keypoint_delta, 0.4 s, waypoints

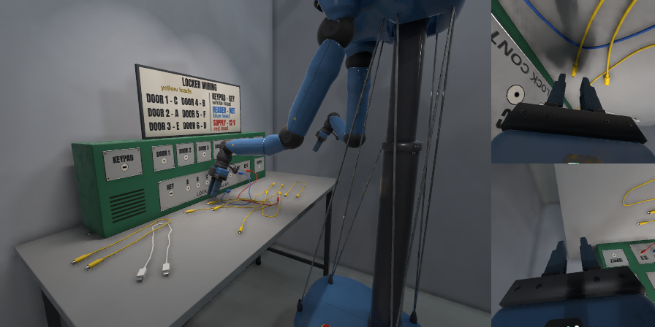R 460 168 1484, -42 88 21, -45 0 -89, 28. L -161 306 999, -33 92 -20, 52 0 -86, 30. Base. Camera 1157, 0 17 99, 100 2 0

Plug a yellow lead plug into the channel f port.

R500500500 L501536500500499500499499499 B500500500
